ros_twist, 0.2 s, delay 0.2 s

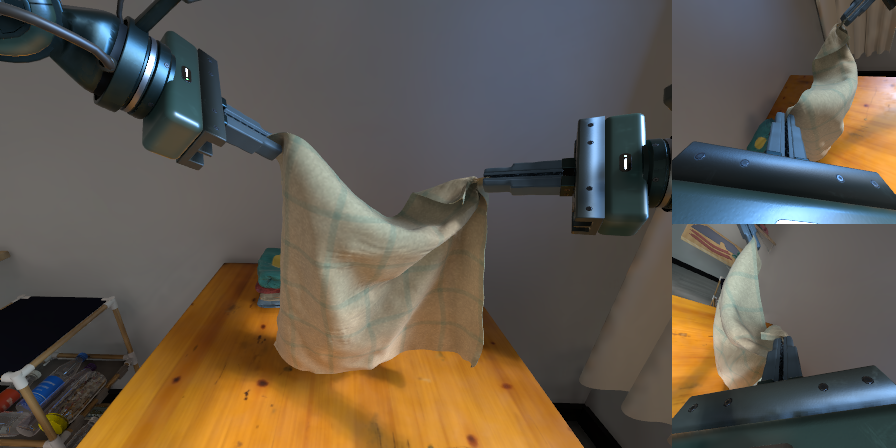R 453 -193 1168, 58 80 -18, 59 -25 77, 2. L 459 79 1208, 64 -60 -48, -73 -26 -64, 2. Base. Head 0 22. Camera 122 0 1245, 93 0 -38, 0 -100 0

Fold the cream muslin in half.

right_twist: {linear: {x: 0.005, y: 0.035, z: -0.101}, angular: {x: 0.38, y: 0.53, z: 0.07}}
right_gripper: {position: 0.003}
left_twist: {linear: {x: 0.002, y: -0.014, z: 0.075}, angular: {x: 0.23, y: -0.03, z: 0.09}}
left_gripper: {position: 0.003}
cmd_vel: {linear: {x: 0.000, y: 0.000}, angular: {z: 0.00}}
head: {pan: 0.00, tilt: 0.00}
